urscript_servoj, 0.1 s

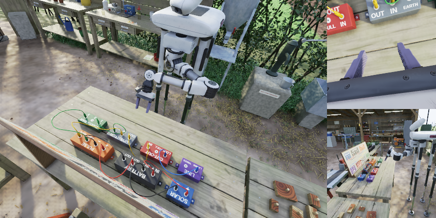R joints -64 91 82 144 -70 -89 -79, 628 -40 168, 46 0 -89, 0 -100 -1, 66. Torso joints 667. Base. Camera 1208 311 854, -67 -24 -71, -42 90 9
servoj([-1.1118, 1.5837, 1.4346, 2.5093, -1.2176, -1.5589, -1.3835])
rq_move(102)
set_torso([0.667])
set_base([0.000, 0.000, 0.0000])

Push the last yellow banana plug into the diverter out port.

servoj([-1.1059, 1.5869, 1.4284, 2.5032, -1.2341, -1.5669, -1.3833])
set_base([0.000, 0.000, 0.0003])
